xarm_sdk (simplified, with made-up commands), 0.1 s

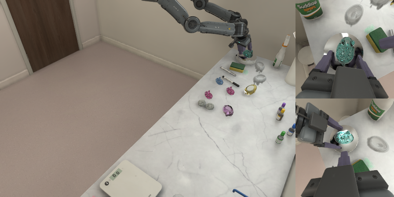R 667 -53 120, 30 43 -85, 82 -57 0, 0. L 697 31 61, 37 -44 -82, -76 -65 0, 77. Base. Camera 483 -1674 928, -24 72 -65, 95 32 0
right.set_servo_cartesian([667.2, -53.3, 120.4, -180.0, -31.8, 55.5])
right.set_gripper_position(0)
left.set_servo_cartesian([697.4, 30.8, 60.6, 180.0, -34.8, -49.8])
left.set_gripper_position(692)
base.move(0.0, 0.0, 0.0)

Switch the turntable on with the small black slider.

right.set_servo_cartesian([668.2, -51.3, 116.3, -180.0, -31.8, 55.5])
right.set_gripper_position(4)
left.set_servo_cartesian([690.3, 39.8, 74.6, 179.7, -34.7, -49.3])
base.move(0.0, -0.1, 0.0)
